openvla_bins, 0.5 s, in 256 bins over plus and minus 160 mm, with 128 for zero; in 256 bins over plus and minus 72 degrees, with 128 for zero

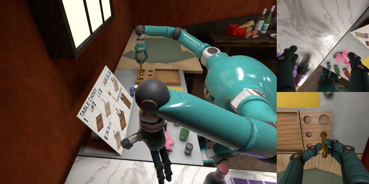R 23 -235 1234, 4 79 61, -100 0 7, 4, tips 0 -11 145, 12 11 146, -12 10 146. L 39 192 478, 4 79 62, -44 -54 72, 126, tips 0 75 145, 12 -74 147, -12 -74 147. Base. Camera 711, -4 -79 -61

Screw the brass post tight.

126 129 126 132 212 192 0 128 128 128 128 128 128 128 128 128 128 128 128 128 128 128 255 128 128 128 128 128 128 128 128 128 128 128 128
